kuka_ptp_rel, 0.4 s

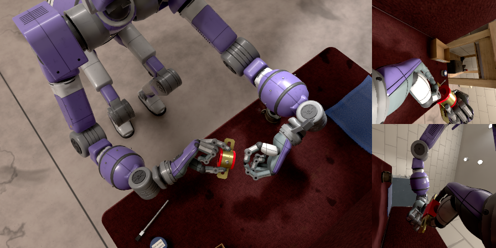R joints 68 13 -12 97 -71 56 54, 644 0 167, 73 66 -14, -48 65 58, 24, tips 15 21 124, 16 75 125, 6 45 63, -10 43 56. L joints 103 13 -18 49 88 -93 43, 682 33 154, -55 -83 -5, -68 41 61, 0, tips 21 -36 106, 19 -52 108, 7 -45 62, -10 -44 55. Torso joints 53. Camera 859 -232 986, -39 24 -89, 61 79 -6

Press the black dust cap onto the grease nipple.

R: GRIP(8.9)
L: PTP_REL {A1 2.62, A2 -1.63, A3 -0.16, A4 0.53, A5 -0.47, A6 0.34, A7 3.09}
L: GRIP(0.3)
L: SET_index({index_x 0.2, index_y -0.3, index_z -0.5})
